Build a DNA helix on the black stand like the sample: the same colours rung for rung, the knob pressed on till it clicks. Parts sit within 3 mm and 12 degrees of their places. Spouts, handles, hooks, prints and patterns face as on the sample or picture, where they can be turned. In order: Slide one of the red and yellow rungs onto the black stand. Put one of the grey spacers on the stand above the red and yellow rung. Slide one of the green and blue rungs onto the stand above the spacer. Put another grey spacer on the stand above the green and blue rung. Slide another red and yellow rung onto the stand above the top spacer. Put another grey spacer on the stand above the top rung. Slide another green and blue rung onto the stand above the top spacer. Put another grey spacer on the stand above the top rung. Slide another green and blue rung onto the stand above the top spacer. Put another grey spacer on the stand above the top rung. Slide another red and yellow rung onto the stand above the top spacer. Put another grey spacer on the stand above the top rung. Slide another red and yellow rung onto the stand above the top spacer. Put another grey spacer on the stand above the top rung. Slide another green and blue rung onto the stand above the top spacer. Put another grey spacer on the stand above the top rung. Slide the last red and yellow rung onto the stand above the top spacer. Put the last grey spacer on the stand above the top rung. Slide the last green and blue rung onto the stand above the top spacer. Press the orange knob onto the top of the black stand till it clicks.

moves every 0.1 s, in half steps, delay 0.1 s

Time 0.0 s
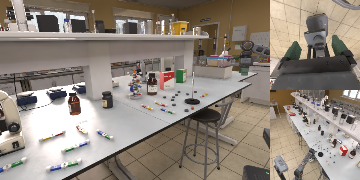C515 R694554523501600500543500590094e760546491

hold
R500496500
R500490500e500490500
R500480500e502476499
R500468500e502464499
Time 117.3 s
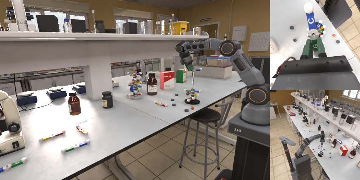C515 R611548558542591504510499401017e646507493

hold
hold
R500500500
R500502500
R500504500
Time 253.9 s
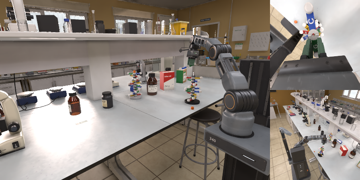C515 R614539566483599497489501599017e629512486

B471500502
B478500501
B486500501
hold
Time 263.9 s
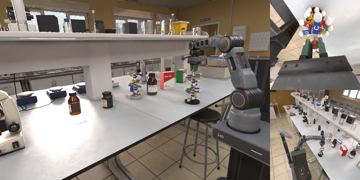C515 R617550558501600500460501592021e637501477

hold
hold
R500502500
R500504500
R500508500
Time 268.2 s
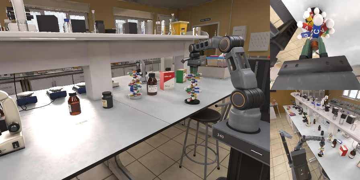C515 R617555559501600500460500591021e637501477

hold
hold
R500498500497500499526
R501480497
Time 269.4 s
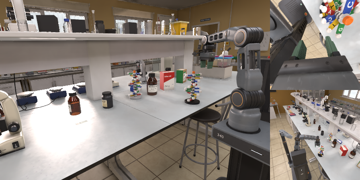C515 R633542534500600500473500596060e644494453

R549504422503490489500
R535504445500488496500
R522504466498492497500
R510502485
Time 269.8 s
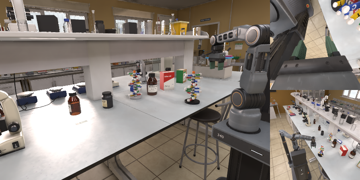C515 R643543519506600502467500594060e646493435

hold
R502500499
hold
hold
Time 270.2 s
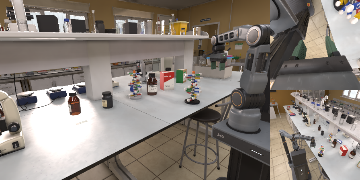C515 R644543518507600501466501594060e646493433

hold
hold
hold
hold
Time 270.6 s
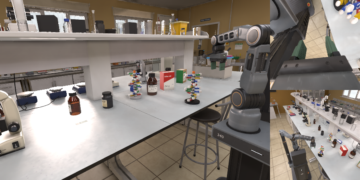C515 R644543518507600501466501594060e646493433

hold
hold
hold
hold
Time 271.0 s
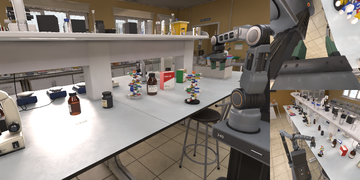C515 R644543518507600501466501594060e646493433

done
